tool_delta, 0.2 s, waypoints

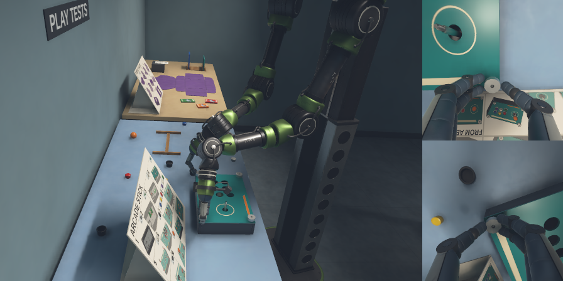R 11 742 1141, 1 100 -1, 98 -2 -18, 17, tips 0 -18 145, 12 16 146, -12 16 146. L 35 743 869, 0 100 1, -5 1 -100, 29, tips 0 23 145, 12 -22 147, -12 -23 146. Base. Camera 820, 4 46 89, 100 -8 0

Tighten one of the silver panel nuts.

R500501500501500575485t500512496i500493498m500493498 L500500499499500426501t500501500i500500500m500500500 B500500500
